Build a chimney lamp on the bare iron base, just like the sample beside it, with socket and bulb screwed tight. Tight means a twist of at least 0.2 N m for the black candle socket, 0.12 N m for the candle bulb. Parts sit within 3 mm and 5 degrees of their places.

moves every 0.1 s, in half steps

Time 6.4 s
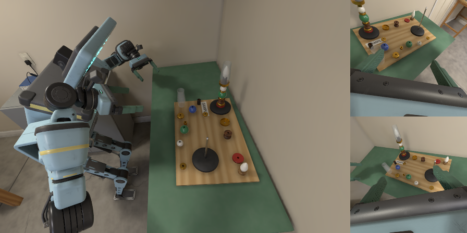C547 R457595361573550547554500416110e420618278 L453638460559552438428499431110e384650549

hold
R500494500 L500494500
R498482500e510492508 L498482500e502488498
R496466501500500498500e514480512 L498466500500500498500e501474496
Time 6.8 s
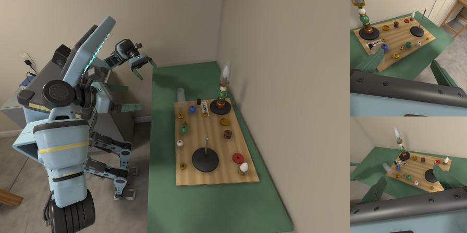C547 R456592361573550547554500416110e421617279 L453635460559551438428499431110e385649548

R498452500e513468514 L500452500e507468495
R498450500e513464514 L500450500e511466494
R500456500e506466509 L500456500e505464495
R500460500e499466504 L500462500e499464496
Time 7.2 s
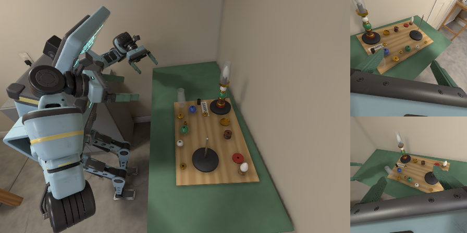C547 R456581362573549547554499416110e423610282 L453624460559551438428499431110e386641547

R498460498e496466503 L500460500e499464496
R498460500e496466503 L500460500e497462496
R500460500e494466503 L500462500e495462497
R502464502e494468503 L500464500e495464495
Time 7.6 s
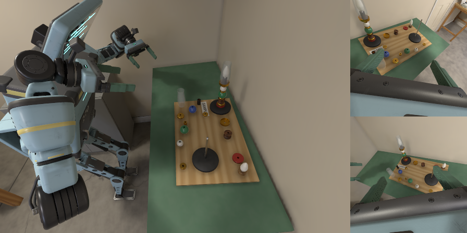C547 R456573361573549547554499416110e423601282 L453616460559551438428499431110e386633547

R504474501e490474500 L502474500e489466496
R506490501500500502500e491488497 L502490500500500502500e487478496
R506502499e498502498 L502504500
R502504500
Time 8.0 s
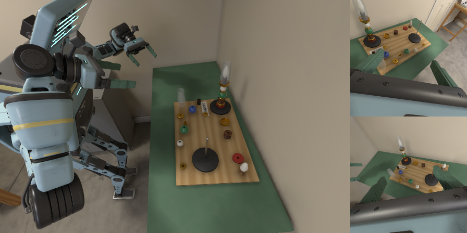C547 R457570361573550547554500416110e421598282 L453614460559552438428499431110e384629546

hold
hold
L498498500
B501499500
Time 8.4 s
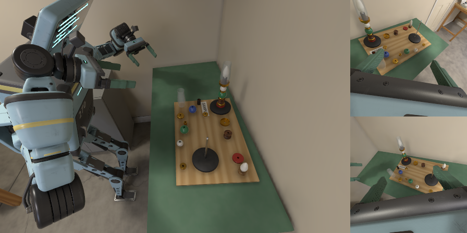C547 R457570361573550547554500416110e421598282 L453614460559552438428499431110e384629546

B504495500
B507489499
B511484499
B515480499
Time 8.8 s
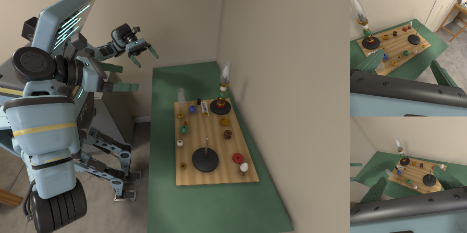C547 R460570356573550547554500416110e424598278 L457614455559552438428499431110e387629542

B518476499
B520472499
B522469499
B524466498
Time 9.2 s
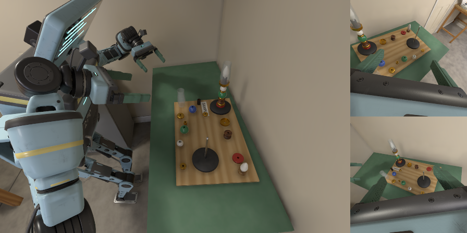C547 R469570346573550546554500416110e433598267 L466614444558552437427499431110e397629530

B525465498
B526464498
B526464499
B525464499
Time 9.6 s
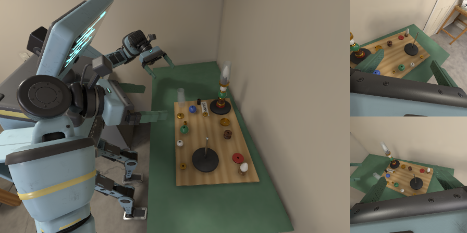C547 R482570327573550546553500415110e444598251 L480614426558552437427499432110e410629514

B524466498
B523468498
B521470499
B519473499
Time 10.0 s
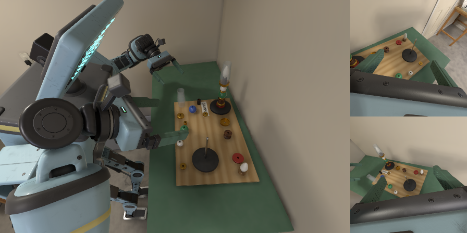C547 R491571315573550546553500415110e454598236 L489614413558552437427499432110e421629500

B516478499
B513483499
B509487499
B506492500
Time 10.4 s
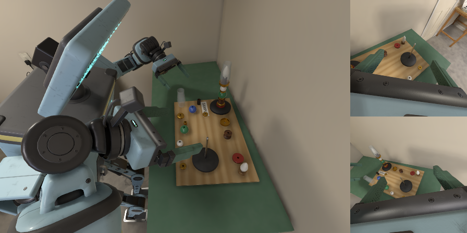C547 R498571306574550546553500415110e460598228 L496614404557552437426499432110e428629492

B503496500
hold
hold
hold
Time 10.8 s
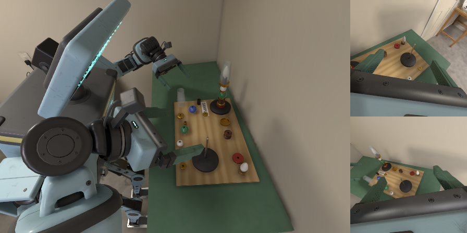C547 R498570305574550546553500415110e461598227 L496614404558552437426499432110e428629491

hold
hold
L514516489
L529534481502498502495
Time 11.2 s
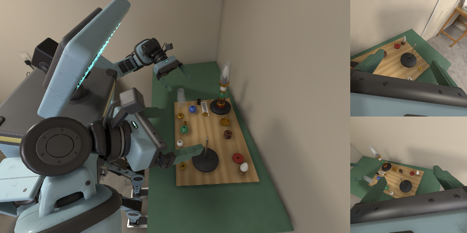C547 R498570305574550546553500415110e461598227 L498616402557552437427499432110e429630490

L545552469503498504500
L556564461503496504494
L559570457505496503500
L560570459505496503497
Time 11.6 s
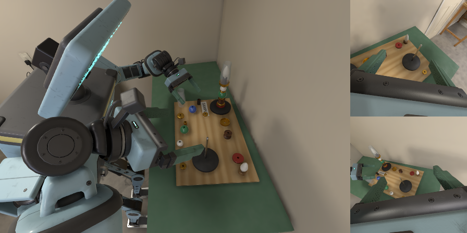C547 R498570305574550546553500415110e461598227 L509628395557555439428499431102e440639482

L562572458505496503500
L562572458503496504497
L562572458502496502500
L562572458504496501497
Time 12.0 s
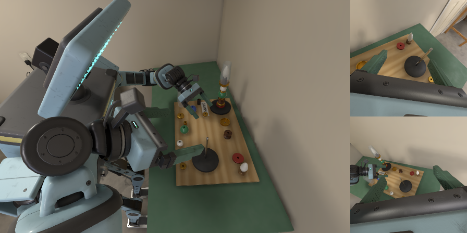C547 R498570305574550545553500415110e461598227 L524646385558558443430499428093e448649471

L561572456505496503500
L562570458505496503497
L562572458503496504500
L560570459503496504497
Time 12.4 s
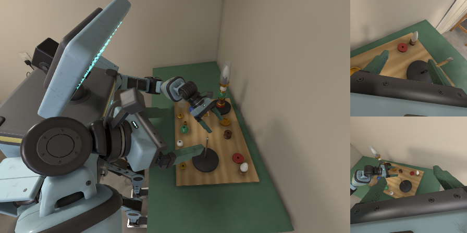C547 R498570305574550545553500415110e461598227 L537662375557562446432499427087e455655458

L560570459505496503500
L562570460504496501497
L562572460503496504500
L562572458503496504497
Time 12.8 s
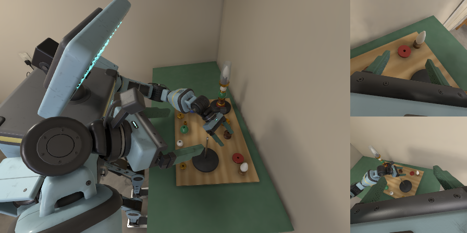C547 R498570305574550545553500415110e461598227 L549676367557564449433499425084e461658444

L560566461502496502500
L554562464502496502500
L544548474502496502500
L531532482502496502500
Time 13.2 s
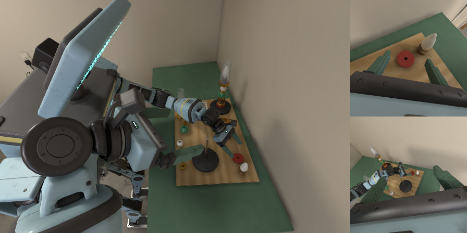C547 R498570305574550546553500415110e461598227 L562690358557567452435500424081e467657430

L515516493
L504504499
hold
hold
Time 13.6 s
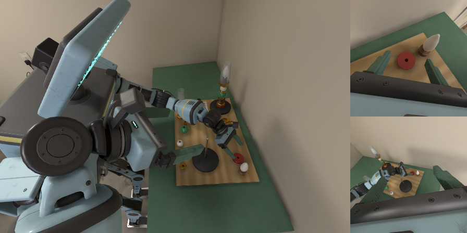C547 R498570305574550546553500415110e461598227 L563691358557567452436500423081e468657427

L509518492
L516538487
L516548485
L512550490
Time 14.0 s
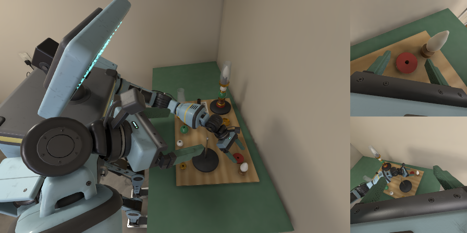C547 R498570305574550546553500415110e461598227 L566699355557567452436500423081e468656422

L507542495
L502528498
L500514500
hold
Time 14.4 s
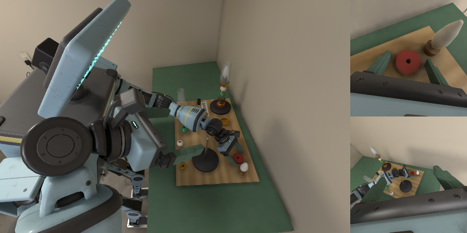C547 R498570305574550546553500415110e461598227 L566705355557567452436500423081e468657419

hold
L500500500500500500472
hold
hold
hold
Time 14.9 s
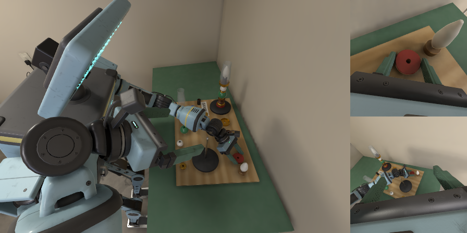C547 R498570305574550546553500415110e461598227 L566705355557567452436500423057e468657419

hold
hold
L500498500500500500495
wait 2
L500500500
hold
L500496500
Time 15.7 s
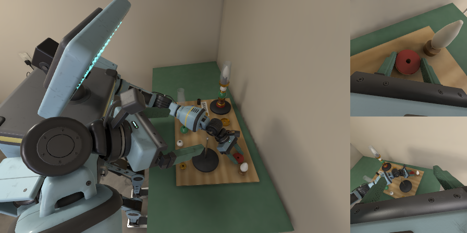C547 R498570305574550546553500415110e461598227 L566704355557567452436500423056e468657419

L500476500
L500450500
L500422500500502500500
L500404500
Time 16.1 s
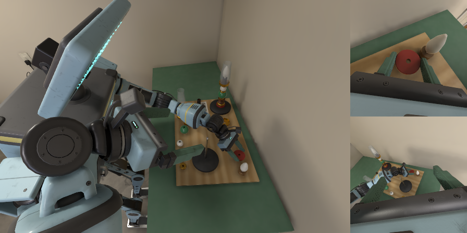C547 R498570305574550546553500415110e461598227 L566697355557567452436500423056e469655422

L498394498500502500500
L494394501500502500500
L482396503500504500500
L469400506500504500500
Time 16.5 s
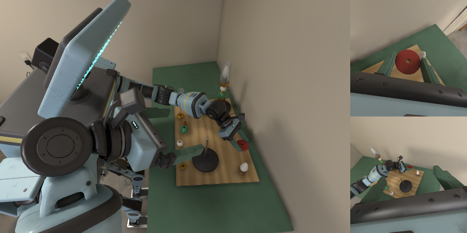C547 R498570305574550546553500415110e461598227 L564671355556567451434500425056e473649428

L449410509500504500500
L433420514500504500500
L420436517500504502500
L409452516498504502500
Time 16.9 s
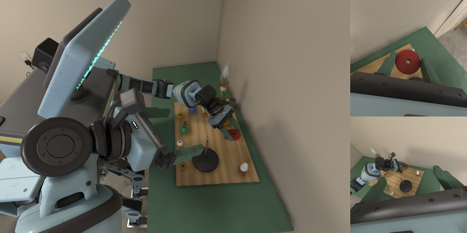C547 R498570305574550546553500415110e461598227 L550653358555567450432501426056e472647438

L404462518498504502500
L400468520500504500500
L400472520500504500500
L404476519500504502500
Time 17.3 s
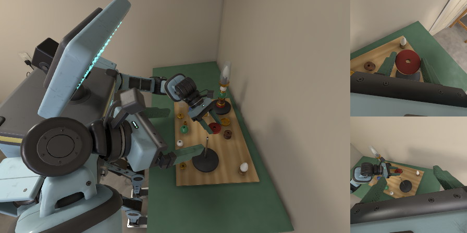C547 R498570305574550546553500415110e461598227 L528645362554566448431501428056e466649448

L419488515500504502500
L439504511500504502500
L465524506500504502500
L484534503
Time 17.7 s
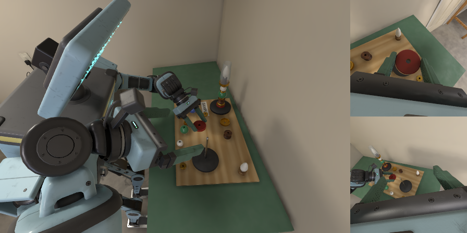C547 R498570305574550546553500415110e461598227 L515645365552567447429500430056e461651454

L494524501
L498508498
hold
hold
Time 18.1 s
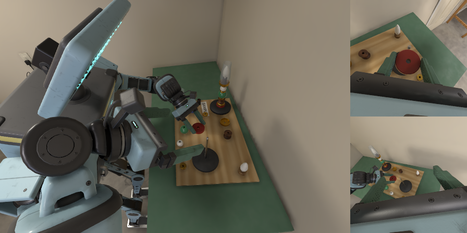C547 R498570305574550546553500415110e461598227 L514649365552567447429500430056e459652455

L512502490
L524504477
L531504468
L532504466
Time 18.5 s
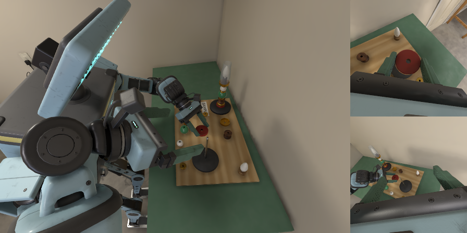C547 R498570305574550546553500415110e461598227 L517649362552567447429500430056e462652450

L527504471
L522506478
L512508488
L504510497
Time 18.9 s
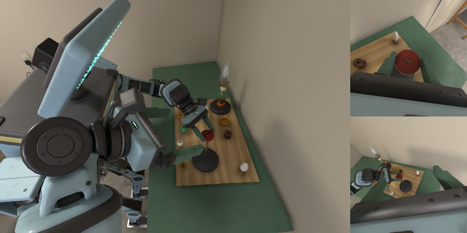C547 R498570305574550546553500415110e461598227 L523651356552567447429500430056e465652445

L500512500
L500514500
L500524500
L500536500
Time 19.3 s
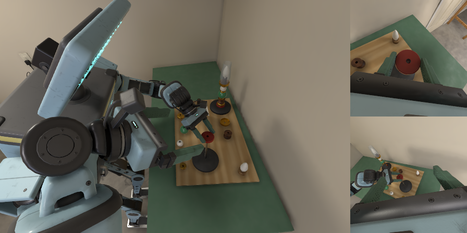C547 R498570305574550546553500415110e461598227 L523653356552567447429500430056e464654445

L500556502
L500574502
L500588500
L500594500
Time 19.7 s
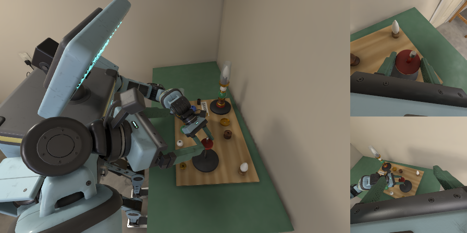C547 R498570305574550546553500415110e461598227 L523670356552567447428500430056e457660447

L500596500
L498594500
L498584500
L500572500
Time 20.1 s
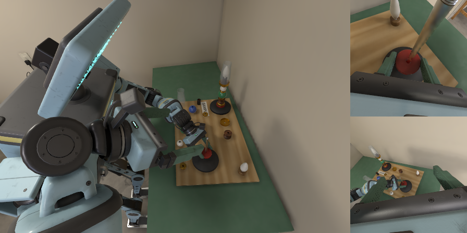C547 R498570305574550546553500415110e461598227 L523688356552567447429500430056e450667446

L500552500
L500532500500500498516
L498516500
hold
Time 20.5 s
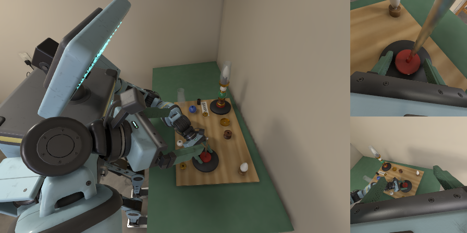C547 R498570305574550546553500415110e461598227 L523698356552567447428500430072e447670445

hold
hold
hold
L502500500e497506492
Le482522479
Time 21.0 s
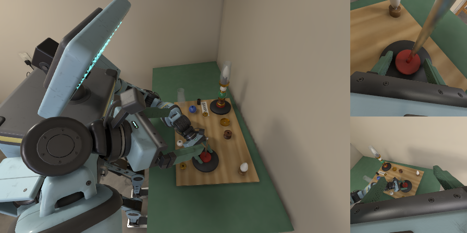C547 R498570305574550546553500415110e461598227 L523698356552567447428500430072e447670445

Le470534467
Le466536459
Le465534455
Le465532452
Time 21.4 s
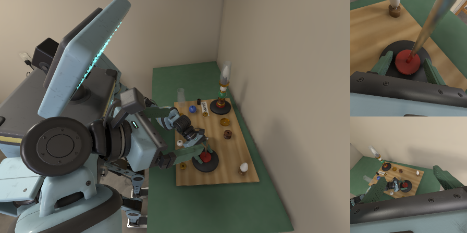C547 R498570305574550546553500415110e461598227 L523698356552567447428500430072e440677437

Le466530449
L498502500e466526447
L488496510e474514480
L474484527500500500500
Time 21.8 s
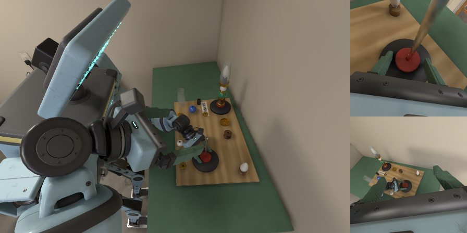C547 R498570305574550546553500415110e461598227 L522697357552567447428500430072e433682428

L461476552500498500500
L452472572500494502500
L454474584500490502500
L460478593500486500500
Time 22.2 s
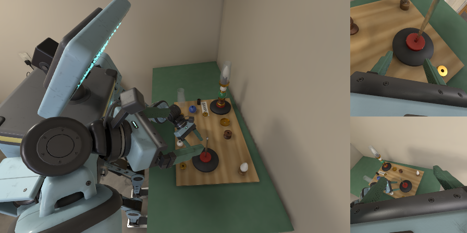C547 R498570305574550546553500415110e461598227 L513692371554567449432500427072e424683440

L465480598500484500500
L467480599500484500500
L469480599500482500500
L467480599500482500500
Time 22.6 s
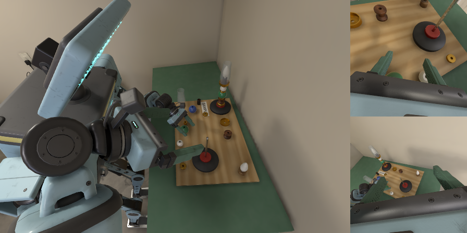C547 R498570305574550546553500415110e461598227 L504687396561567458443500418072e411679454

L467480599500482500500e436474552
L467480597500482500500e434476540
L467482599500482500500e432476531
L468482601502482500500e433468533
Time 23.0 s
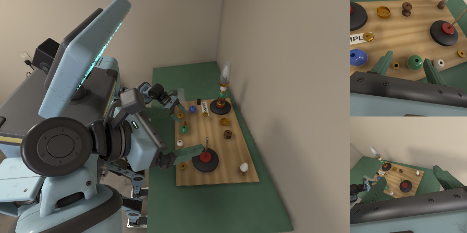C547 R498570305574550546553500415110e461598227 L497683415566567465453500412072e396673464

L469484597502482502500e434464530
L470490595500482500500e435466520
L474510580500482500500
L480536558500482500500
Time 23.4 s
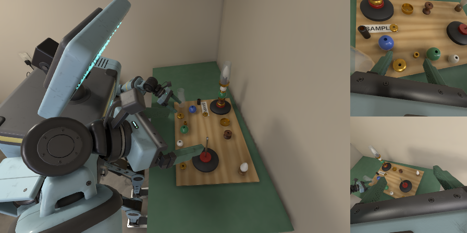C547 R498570305574550546553500415110e461598227 L490683437570567475467500406072e381667468

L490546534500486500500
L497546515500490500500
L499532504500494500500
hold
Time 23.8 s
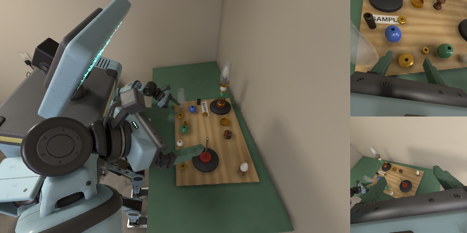C547 R498570305574550546553500415110e461598227 L489691440571567480473500404072e375668463

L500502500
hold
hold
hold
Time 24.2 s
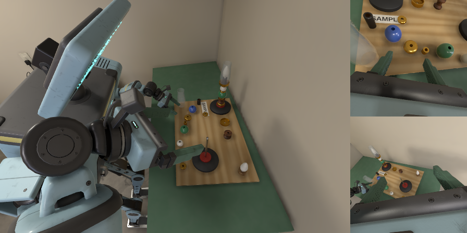C547 R498570305574550546553500415110e461598227 L489691440571567480473500404072e375669463

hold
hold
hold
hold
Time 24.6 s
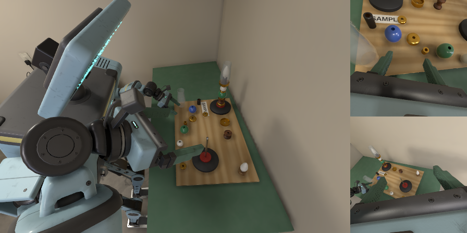C547 R498570305574550546553500415110e461598227 L489691440571567480473500404072e375669463

L500484502500490500500
L501466504500482502500
L506456501501476504500
L509454496501472506497
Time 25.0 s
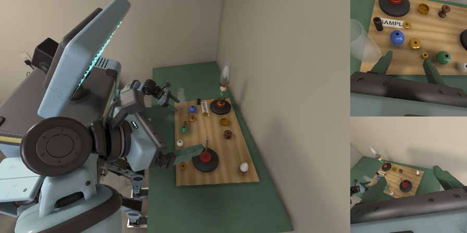C547 R498570305574550546553500415110e461598227 L490685440572568488485500401072e378672460

L517460491501468506500
L524470487501468504500
L522480486498476502500e556508504
L516490487500486500500e538478544
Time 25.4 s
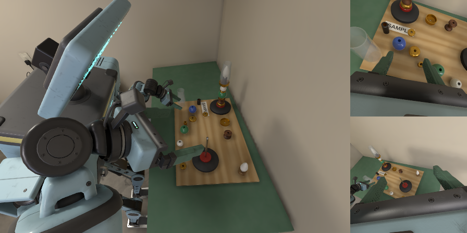C547 R498570305574550546553500415110e461598227 L494677437571570505508499400069e391677457

L513498492500490500500e531466559
L522492476498494498500e553442582
L526486465e579402612
L514498487500492500500e581368620
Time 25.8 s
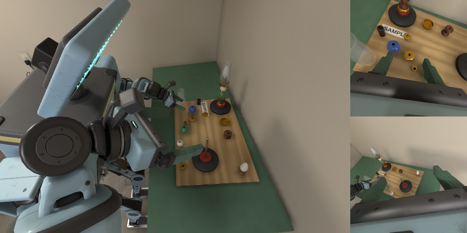C547 R498570305574550546553500415110e461598227 L498676433572569508512499401069e403664475

L501510508501486504500e570364597
L502508502498490502500e565392557
L508504497498494502500e559416532
L505506503500492502500e548432520
